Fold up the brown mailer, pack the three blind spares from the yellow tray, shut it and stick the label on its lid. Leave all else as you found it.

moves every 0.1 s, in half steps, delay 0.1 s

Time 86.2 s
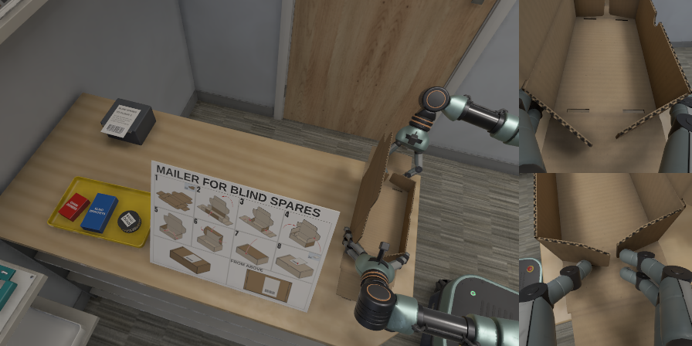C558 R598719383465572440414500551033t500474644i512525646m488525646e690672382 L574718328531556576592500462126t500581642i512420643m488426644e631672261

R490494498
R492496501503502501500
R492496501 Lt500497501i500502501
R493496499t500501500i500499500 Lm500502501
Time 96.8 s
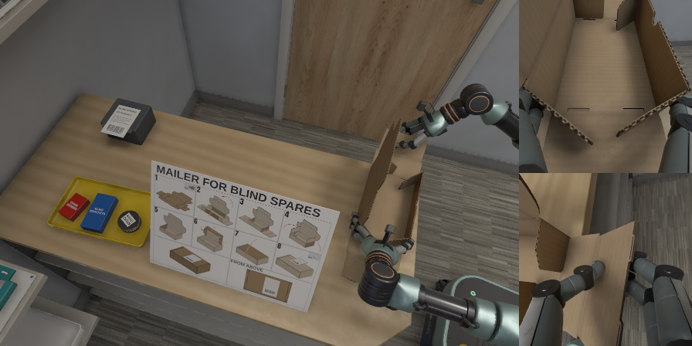C558 R607716410431571490515529595001t500491642i512515646m488504642e715696380 L580718338535556575590501457126t500579643i512423644m488427645e634672266

Rt500515493i500481493m500494498 Lt500476507i500512504m500523505
Rt500516492 Lt500482506i500508503m500518504
Rm500493497 Lt500487505i500504502m500514504
Lt500491504i500500501m500511503
Lt500494503i500499500m500509503
Lt500490504i500503502m500512504
Lt500484506i500509504m500516505
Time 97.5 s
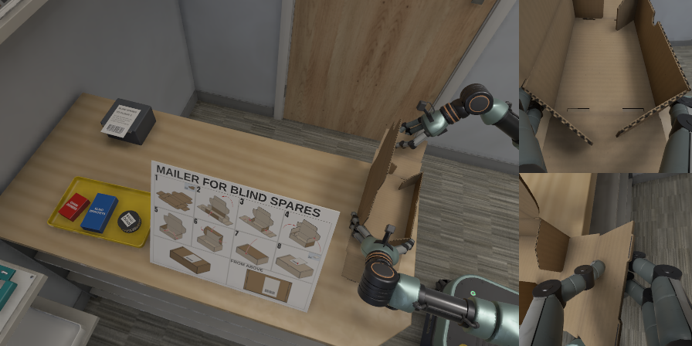C558 R607716410431571490516529595001t500491643i512515646m488503642e715696380 L580718338535556575590501457126t500580643i512420643m488426645e633672267

R500498496504500500500 Lt500481507i500512505m500519505
R495502485509506496500 Lt500480507
R491504475512510493500 Lt500480507i500512504m500520505
R488506468516514493500i500480492m500491496 Lt500479507m500521505
R488498468515512494500 Li500511504
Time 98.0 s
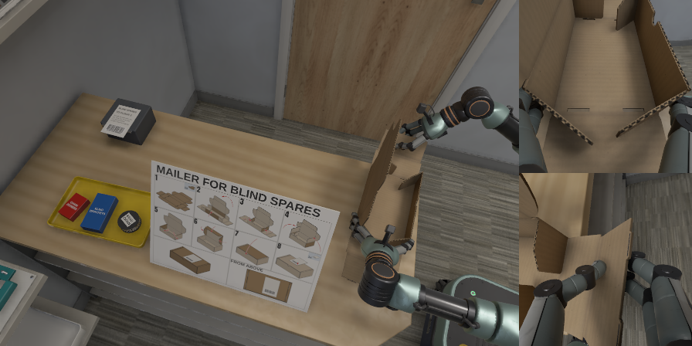C558 R606716408433574499522521595000t500494642i512514646m488505643e712698373 L580718338535557575590501457126t500579643i512423644m488427645e633672266

R491476475503504492500t500513494m500487494 Li500509504m500519505
R495458483494498492500i500486494 Lt500486505i500504502m500515504
R492454482493498490500 Lt500490504i500501501m500511503
R489454474495500489500
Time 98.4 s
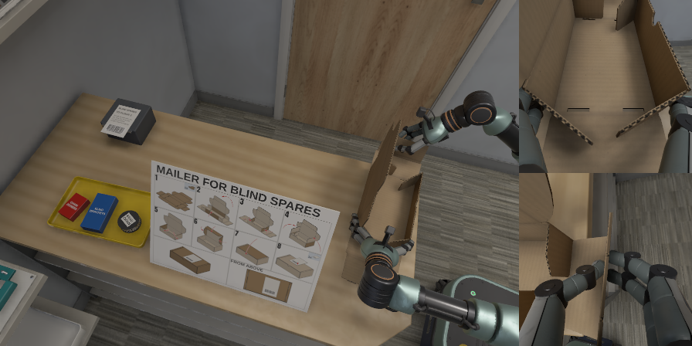C558 R604712404437577503526517595000t500493643i512509645m488506643e708696370 L580718338535556575590500457126t500579643i512422643m488427645e633672266

R487458464495500489500 Lt500484506i500507503m500517505
R484464459495502489500t500515492i500490496m500485493 Lt500480507i500512505m500520505
R483470455497502488500
R482478453497502488500m500484491 Lt500480507m500521506
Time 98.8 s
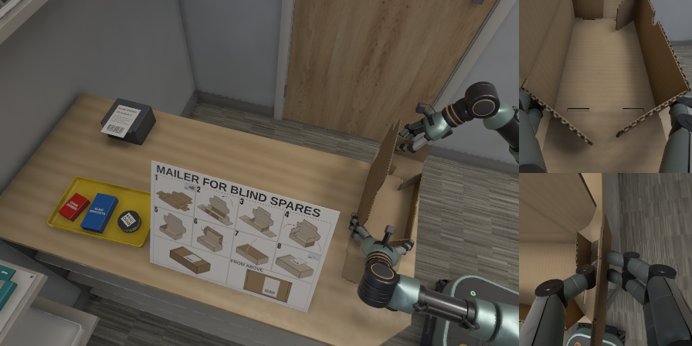C558 R602704398443582501528518594000t500492644i512508645m488507644e700691367 L580718338535556575590501457126t500579643i512422643m488426645e633672266

R478484446498500490500 Lt500479507m500521505
R482490453499500492500t500508496i500488496m500488494
Rt500502499i500489496m500490495
R496498482497498497500t500499500i500492497m500493497
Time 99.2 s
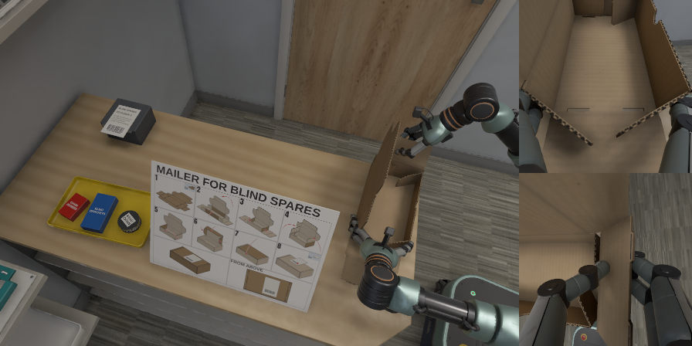C558 R598700391449586503531515594000t500497641i512515647m488509645e694686362 L579718337534557575591501458126t500579643i512422643m488427645e633672266

R499498492i500497499m500497499
R499496494t500498500i500499499m500499499
R501496497t500497500i500500499m500500499
R504486505t500498500m500498499
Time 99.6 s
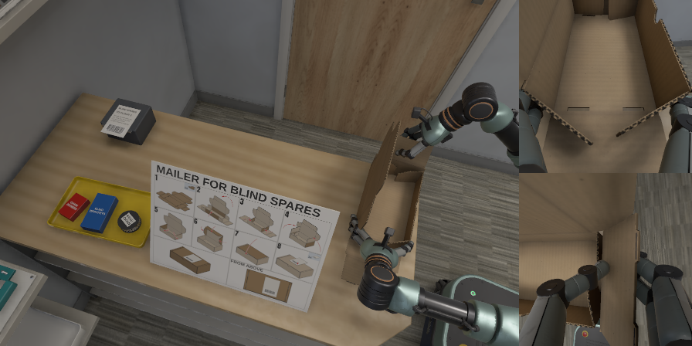C558 R598700391451587502531516594001t500496641i512518647m488512645e693685362 L579718337535556575591501458126t500579643i512422643m488427645e633672266

R509466516t500497501i500499499m500499499
R513448525t500489502i500504499m500505500
R514440531t500487503i500506499m500508500
R516450537498498505500t500488502i500506499m500508500
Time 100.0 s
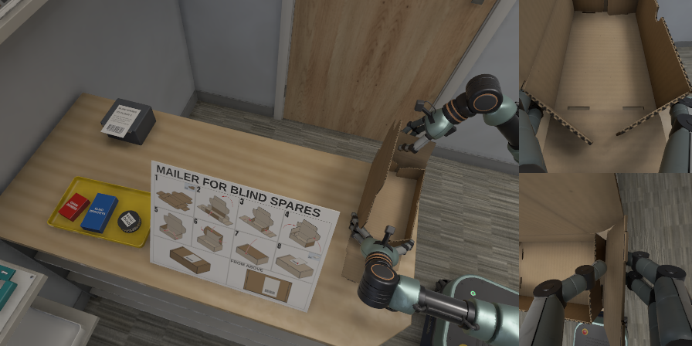C558 R600693395450587501530516594013t500488643i512521647m488517646e692682367 L580717338535556575590501457126t500579643i512422643m488427645e633672266

R523480542494492516500t500492502i500504500m500506501
R529506551491488524500i500500501
R532520562492488527500t500497501i500497501m500499501
R531524570496492526500t500501500i500495500m500496500
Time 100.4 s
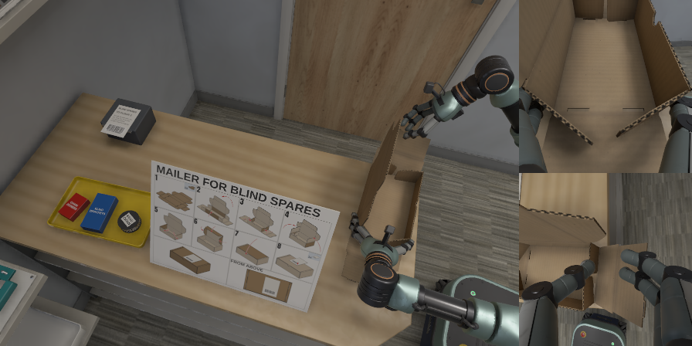C558 R604690404440580494522524595029t500479645i512525647m488524647e702687380 L580718338535556575590501457126t500579643i512422643m488427645e634672266

R529528570501496522500t500501500i500499500m500499500 Lt500479507i500509504
R525534566506502513500t500507498i500495498m500495498
R519546557508504508500t500501500i500498500m500499500
R512560543507504506500t500507498i500493498m500493498
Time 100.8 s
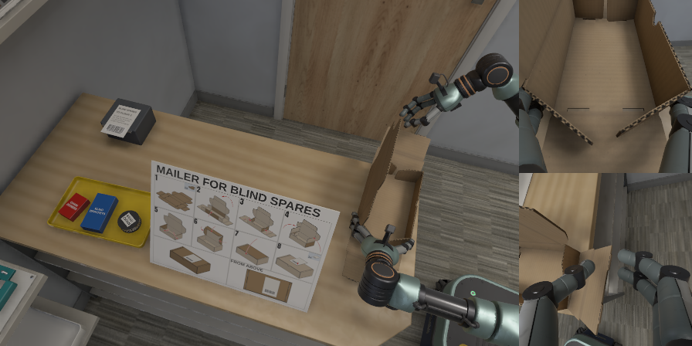C558 R609696417431572493517525595024t500480645i512522647m488521646e712690388 L580718338535556575590501457126t500579643i512422643m488427645e634672266

R506570524t500499501i500500501m500500501
R503562507t500503500i500498500m500498500
R502534499t500509497i500493498m500493498
R501508497t500500501i500499500m500499500 Lt500480507i500509504m500520505
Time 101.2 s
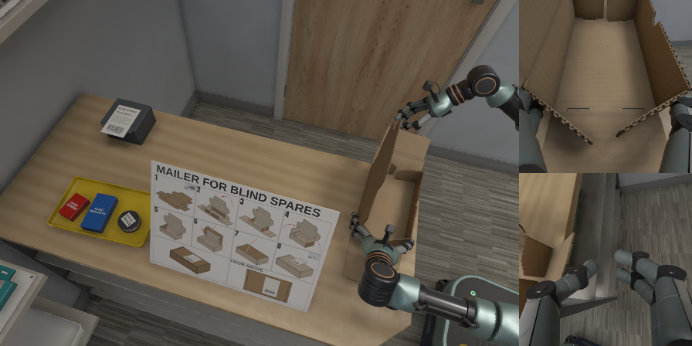C558 R610709424429571496518523596018t500483645i512519646m488518646e718693388 L580718338535556575590501457126t500579643i512422643m488427645e633672266

Rt500496502m500501501
Rt500493502
R506490499502500499500t500493501i500504501m500504501
R514474502505498502500
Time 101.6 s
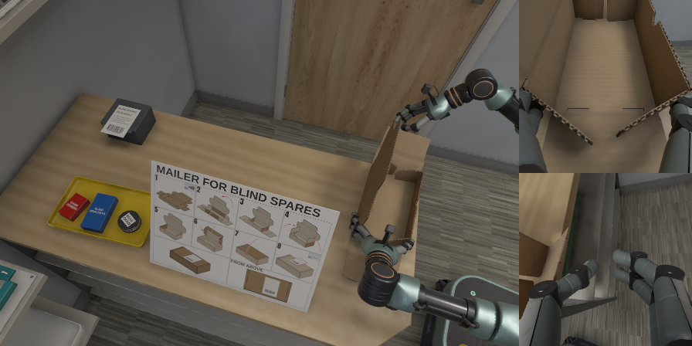C558 R610711423429571497518523596016t500483645i512517646m488517646e718694388 L580718338535556575590501457126t500579643i512421643m488427645e633672266

R522462506509496505500t500495500i500505500m500505500
R526458504510494507500i500504500m500504500
R526460499507494506500t500495500i500506500m500506500
R524468490505498507500
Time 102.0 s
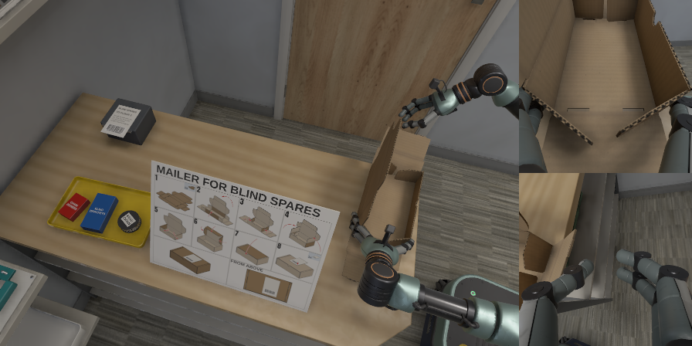C558 R614703424427568499515518597028t500477646i512522646m488522647e722694391 L580718338535556575590501457126t500579643i512421643m488427645e633672266

R524480476503500507500t500494500i500506500m500506500 Lt500481506i500508503m500519505
R522492460500504509500t500496500i500504500m500504500
R521502447500504509500t500495500i500505500m500505500
R515514439501504506500 Lt500480507i500509504m500521505
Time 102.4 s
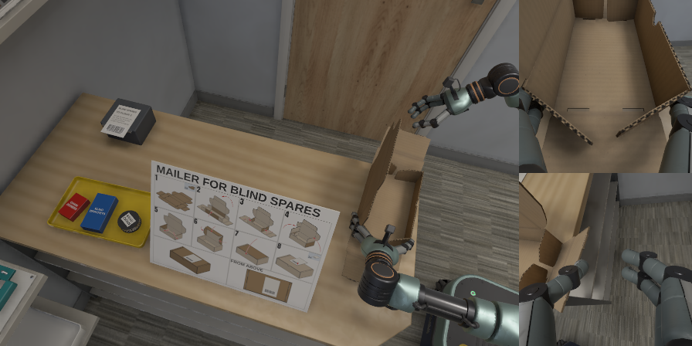C558 R619700418423564501515517597039t500471646i512528647m488528647e729699387 L580718338535556575590501457126t500579643i512422643m488426645e633672266

R508524440502502505500 Lt500479507i500510504m500522505
R500532445503498503500
R494538452507494501500t500499500i500501500m500501500 Lt500480507i500509504m500520505
R490540458509492500500 Lt500484506i500506503m500517505
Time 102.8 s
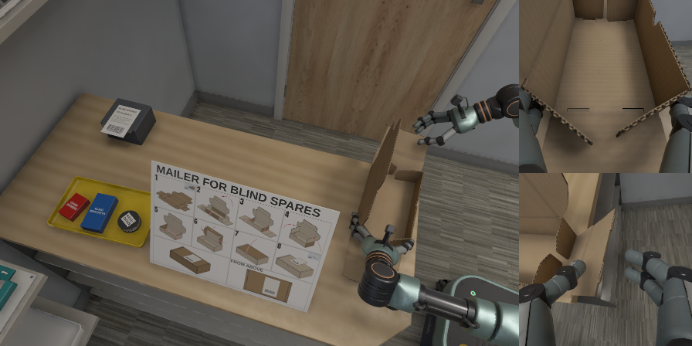C558 R620706407421562502515515598045t500468646i512530647m488531647e731705374 L580718338535556575590501457126t500579643i512422643m488426645e633672267

R492536466511490500500t500501500i500499500m500499500 Lt500486505i500504502m500515504
R495524478520484500500t500501500i500499500m500499500 Lt500482506i500508503m500519505
R498512495528478499500 Lt500480507i500509504m500521505
R499506503530476500500 Lt500479507i500510504
